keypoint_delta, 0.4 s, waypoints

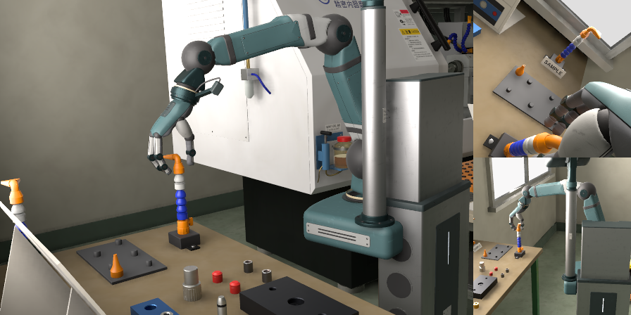R -141 229 1158, 18 98 8, -89 20 -42, 39, tips 15 20 124, 21 75 126, 4 73 126. Base. Camera 415, -1 19 98, 100 5 0

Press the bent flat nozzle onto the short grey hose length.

R515470507488512495454498479t501491500i500508500m500510500 B500500500
